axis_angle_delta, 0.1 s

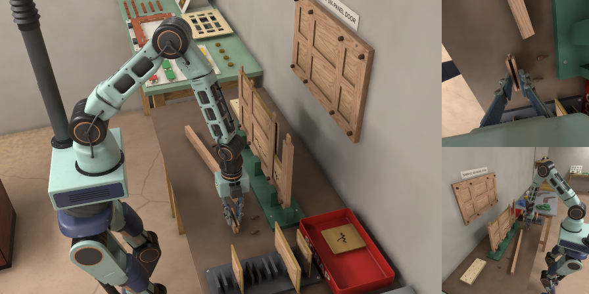R 413 -144 831, 0 -3 -100, 100 5 0, 18. Base. Camera 199 -1180 1953, 14 77 -62, 98 -21 -5

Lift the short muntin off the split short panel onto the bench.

position: 0.0 0.0 -0.2; rotation: 0.04 0.11 0.99 0.3; gripper: 0.0
base: 0.0 0.0 0.0
